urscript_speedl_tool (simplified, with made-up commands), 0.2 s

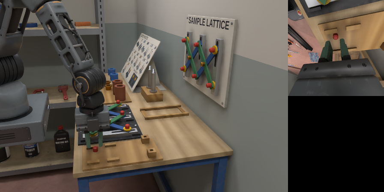R -151 389 663, 0 100 0, 97 0 23, 24. Base. Camera 440, 0 34 94, 100 0 0

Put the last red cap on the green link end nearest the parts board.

speedl(in_tool([-0.002, 0.004, 0.078, 0.00, 0.04, 0.00]), a=5)
rq_move(190)
set_base([0.000, 0.000, 0.00])
